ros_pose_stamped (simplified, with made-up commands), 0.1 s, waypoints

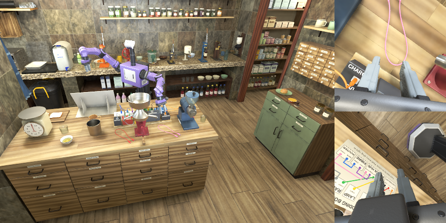R 546 -214 385, -1 6 -100, -98 -20 0, 27. L 480 765 165, 10 32 -94, 95 -31 -1, 38. Base. Camera 1736 1658 1128, -70 -47 -53, -57 82 1
right_pose: {position: {x: 0.5457, y: -0.2142, z: 0.3845}, orientation: {x: -0.773, y: 0.633, z: 0.025, w: 0.021}}
right_gripper: {position: 0.0270}
left_pose: {position: {x: 0.4802, y: 0.7650, z: 0.1646}, orientation: {x: -0.799, y: -0.578, z: -0.133, w: 0.101}}
left_gripper: {position: 0.0380}
base: {forward: 0.0000, left: 0.0000, turn_left: 0.000}

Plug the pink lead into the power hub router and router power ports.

right_pose: {position: {x: 0.5457, y: -0.2145, z: 0.3844}, orientation: {x: -0.771, y: 0.636, z: 0.025, w: 0.021}}
left_pose: {position: {x: 0.4829, y: 0.7782, z: 0.0932}, orientation: {x: -0.807, y: -0.567, z: -0.132, w: 0.100}}
base: {forward: 0.0000, left: 0.0000, turn_left: -0.001}
